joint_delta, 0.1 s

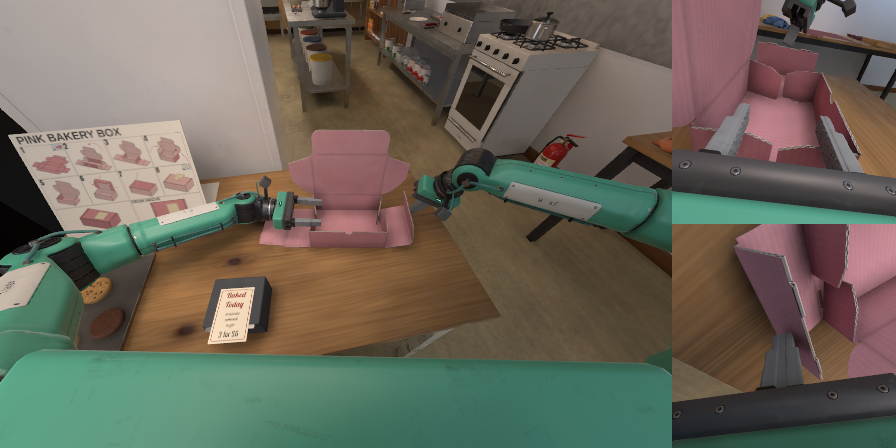R joints 82 58 -92 113 -102 59 -112, 584 -222 82, 28 31 -91, 14 92 36, 0. L joints 57 47 -82 95 -16 39 -104, 568 64 79, 3 -99 -10, -100 -3 0, 69. Torso joints 589. Base. Camera 127 0 574, 63 1 -78, 2 -100 0

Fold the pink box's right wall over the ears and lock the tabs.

R505476497549354497581500 L494497498493495500490499 T499 B500500500
